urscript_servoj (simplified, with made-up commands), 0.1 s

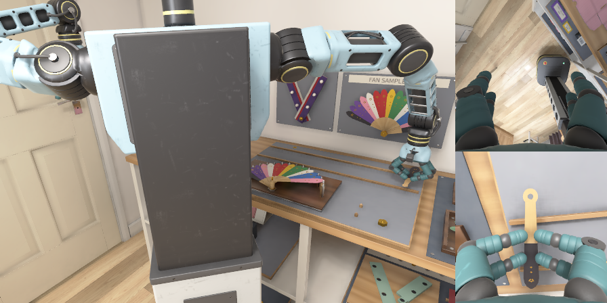R joints 48 97 -110 62 135 -43 -95, 166 -708 821, 0 0 -100, 78 63 0, 7, tips 19 -12 109, 19 11 109, -19 13 109, -19 -14 109. L joints 147 76 -125 123 -69 101 -45, 362 305 1166, 0 0 -100, 0 -100 0, 112, tips 19 66 131, 19 -66 131, -19 -66 131, -19 66 131. Torso joints 768. Base. Camera -574 8 1322, 91 -13 -40, -16 -99 -5
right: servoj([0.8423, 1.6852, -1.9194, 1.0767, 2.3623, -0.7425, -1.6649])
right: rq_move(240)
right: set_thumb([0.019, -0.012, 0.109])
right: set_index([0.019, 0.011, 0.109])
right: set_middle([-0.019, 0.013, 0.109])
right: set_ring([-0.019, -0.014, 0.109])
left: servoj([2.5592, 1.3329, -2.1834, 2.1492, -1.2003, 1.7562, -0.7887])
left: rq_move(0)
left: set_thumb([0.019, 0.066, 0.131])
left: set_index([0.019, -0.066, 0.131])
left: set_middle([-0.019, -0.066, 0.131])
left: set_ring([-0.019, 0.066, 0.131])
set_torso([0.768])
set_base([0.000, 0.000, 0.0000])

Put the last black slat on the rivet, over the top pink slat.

right: servoj([0.7754, 1.9010, -1.7277, 1.4836, 2.0529, -0.7174, -1.1336])
right: rq_move(255)
right: set_thumb([0.019, -0.010, 0.107])
right: set_index([0.019, 0.007, 0.107])
right: set_middle([-0.019, 0.009, 0.107])
right: set_ring([-0.019, -0.009, 0.106])
left: servoj([2.5579, 1.3310, -2.1839, 2.1466, -1.2003, 1.7544, -0.7901])
set_base([0.000, 0.000, 0.0001])
